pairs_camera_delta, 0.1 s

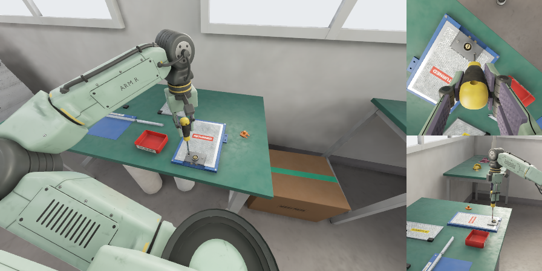R -64 -28 488, 0 68 73, -92 28 -26, 31. Base. Head 13 47. Camera 530, 0 -68 -73

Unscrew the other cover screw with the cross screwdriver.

position x=+2 y=+1 z=-1 rotation rx=+0.0 ry=+19.0 rz=+20.4 grip=-9 | base forward=+0 left=+0 turn_left=+0.0
